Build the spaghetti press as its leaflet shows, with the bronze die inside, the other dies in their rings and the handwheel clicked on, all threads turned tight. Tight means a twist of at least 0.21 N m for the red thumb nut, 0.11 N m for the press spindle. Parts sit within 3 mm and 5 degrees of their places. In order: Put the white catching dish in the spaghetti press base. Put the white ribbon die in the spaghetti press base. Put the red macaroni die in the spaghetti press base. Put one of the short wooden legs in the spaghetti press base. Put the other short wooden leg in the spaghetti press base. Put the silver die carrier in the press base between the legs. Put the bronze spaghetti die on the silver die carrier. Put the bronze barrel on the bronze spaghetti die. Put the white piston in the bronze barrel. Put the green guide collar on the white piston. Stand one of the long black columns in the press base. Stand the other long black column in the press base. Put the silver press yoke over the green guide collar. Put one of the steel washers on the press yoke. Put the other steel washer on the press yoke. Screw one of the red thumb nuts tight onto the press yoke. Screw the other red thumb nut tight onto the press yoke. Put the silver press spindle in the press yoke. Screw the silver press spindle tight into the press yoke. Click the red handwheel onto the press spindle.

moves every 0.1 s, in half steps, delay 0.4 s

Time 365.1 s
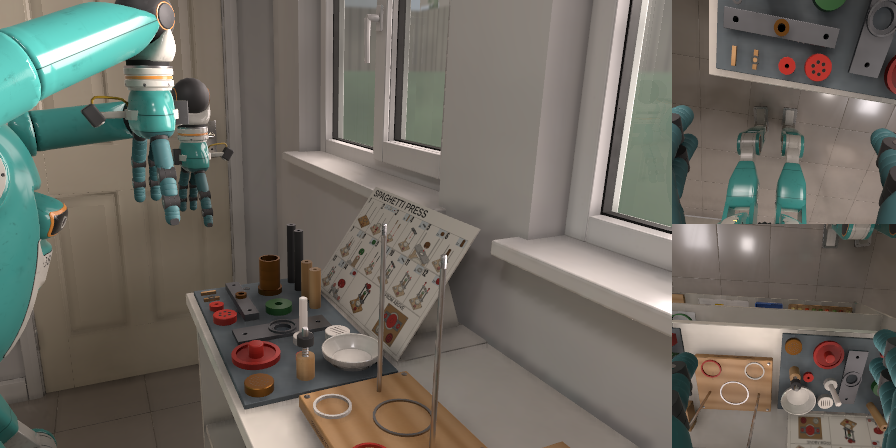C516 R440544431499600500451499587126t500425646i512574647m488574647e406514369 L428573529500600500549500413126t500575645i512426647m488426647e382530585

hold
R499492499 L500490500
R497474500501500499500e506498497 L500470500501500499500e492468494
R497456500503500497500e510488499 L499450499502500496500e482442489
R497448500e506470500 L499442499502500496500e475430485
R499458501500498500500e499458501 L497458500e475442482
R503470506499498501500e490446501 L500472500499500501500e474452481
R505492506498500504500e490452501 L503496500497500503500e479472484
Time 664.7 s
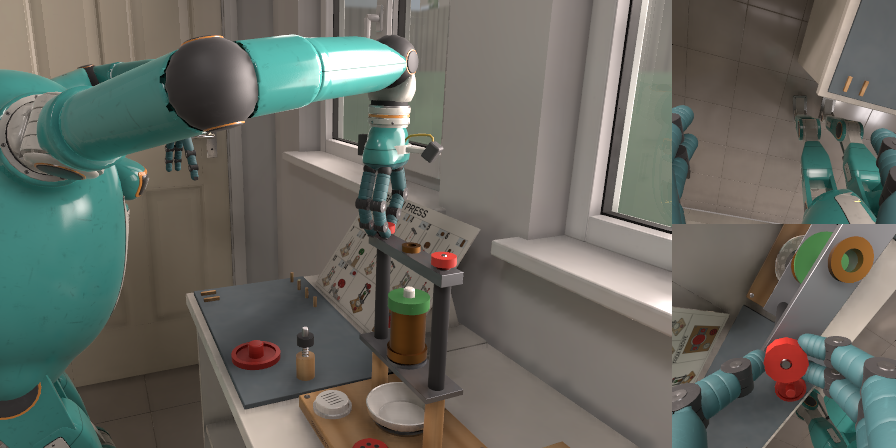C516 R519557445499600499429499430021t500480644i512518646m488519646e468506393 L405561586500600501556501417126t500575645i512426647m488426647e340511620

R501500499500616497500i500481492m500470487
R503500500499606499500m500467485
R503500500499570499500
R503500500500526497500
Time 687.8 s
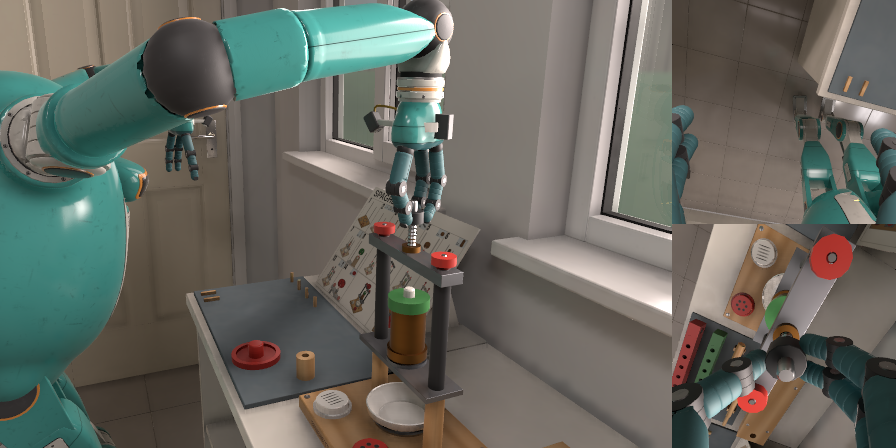C516 R526547426499600500560501580022t500480645i512520646m488518647e464502390 L405561586500600501556500417126t500575645i512426647m488426647e340511620

R501500499500390500500m500505500
R501500501500390500500
R501500501501392501500m500501500
R501500501501390501500i500499500
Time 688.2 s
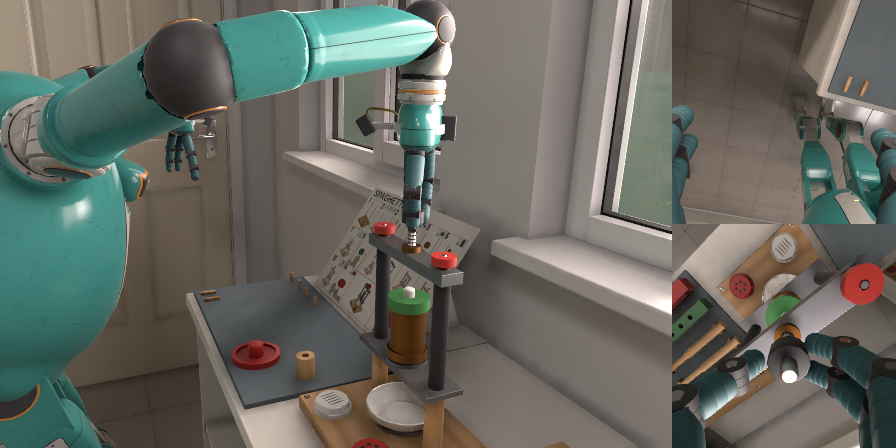C516 R526548425499600500505500600031t500475645i512525647m488523647e464502389 L405561586500600501556501417126t500575645i512426647m488426647e340511620

R501500501501390501500i500499500
R501500501501390501500
R501500501503390500500
R500500503503390500500
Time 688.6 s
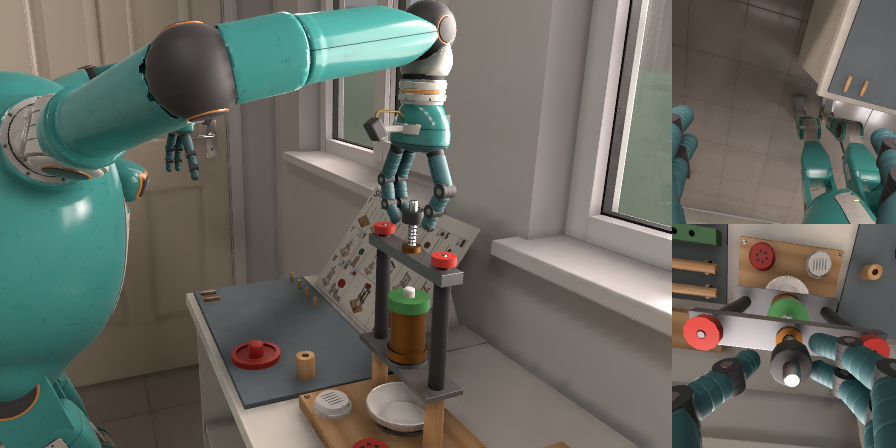C516 R527547426499600500431499573036t500473645i512526647m488526647e464503390 L405561586500600501556501417126t500575645i512426647m488426647e340511620

R500500503500388500500e500494503
R500500503500388500500
R500498503503390500500
R499502501501390501500
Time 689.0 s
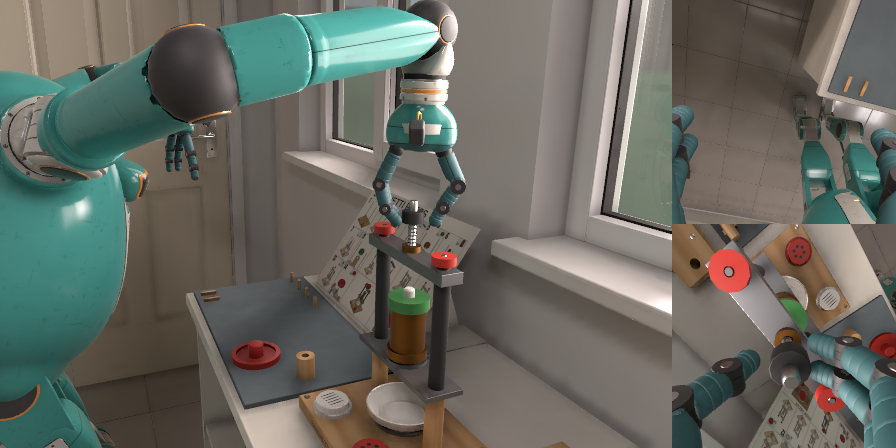C516 R527548426499600500401499490035t500473645i512525647m488526647e465503390 L405561586500600501556501417126t500575645i512426647m488426647e340511620

R499500501501390501500
R499500501501390501500
R497500500503390500500
R497500500503392500500
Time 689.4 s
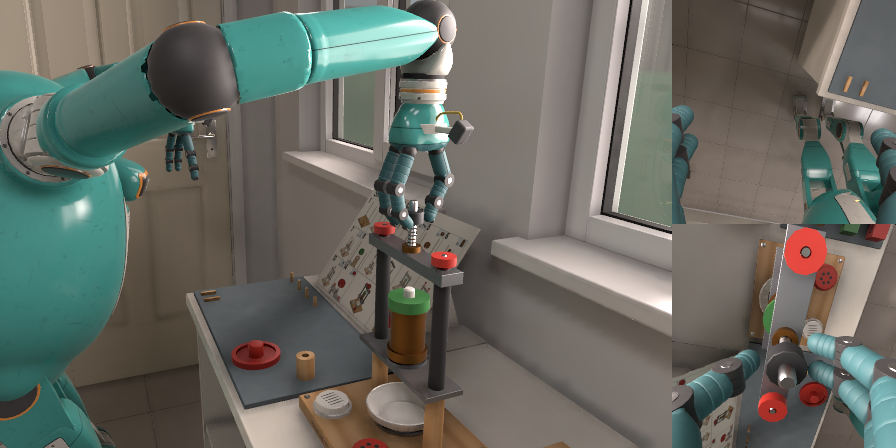C516 R527548426499600500431499427035t500473645i512525647m488526647e465503390 L405561586500600501556501417126t500575645i512426647m488426647e340511620

R497500500501392501500
R499502499500390500500
R499500499503390500500
R499498499501390501500
